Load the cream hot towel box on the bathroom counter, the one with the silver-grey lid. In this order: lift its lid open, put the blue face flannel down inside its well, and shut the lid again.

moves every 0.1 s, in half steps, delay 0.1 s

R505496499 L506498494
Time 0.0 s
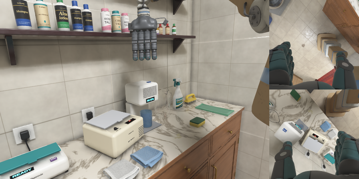C513 R511503453500600501491501400156t500404681i543593684m514593684r486593684l457593684e592424438 L520514231499600500509500600156t500597680i543407683m514407683r486407683l457407683e572445166

R505498499
R502502497496502502500
R499510495492502507500
R494520494487504511500
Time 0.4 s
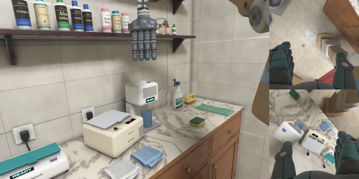C513 R510504452499600499490499401156t500404681i543593684m514593684r486593684l457593684e592424438 L520514230500600500509500600156t500597680i543407683m514407683r486407683l457407683e572446166

R488530493482506515500
R484536491477508519500
R480540486475508520500
R476542482474508522500e519572536
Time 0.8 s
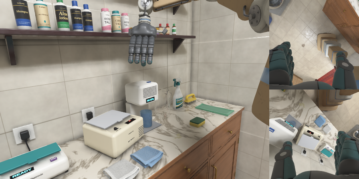C513 R506512451486598484487482402156t500404681i543593684m514593684r486593684l457593684e596434445 L520514231500600500509500600156t500597680i543407683m514407683r486407683l457407683e572446166

R472542477471510523500e521586540
R470540471470510524500e518592533
R471536470471510523500e514590524
R472530468473510519500
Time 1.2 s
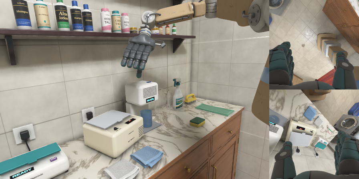C513 R498522446469589465485459410156t500404681i543593684m514593684r486593684l457593684e599452453 L520514231499600500509500600156t500597680i543407683m514407683r486407683l457407683e572446166

R474526469474510517500
R477520471478508515500
R483514477484506512500
R489506482489504507500
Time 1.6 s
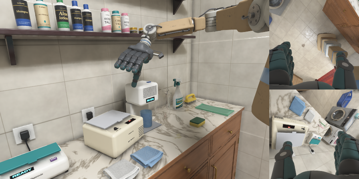C513 R491528440457577452485442420156t500404681i543593684m514593684r486593684l457593684e601468456 L520514231500600500509500600156t500597680i543407683m514407683r486407683l457407683e572446166

R495500488
R503498495499502502500
hold
hold
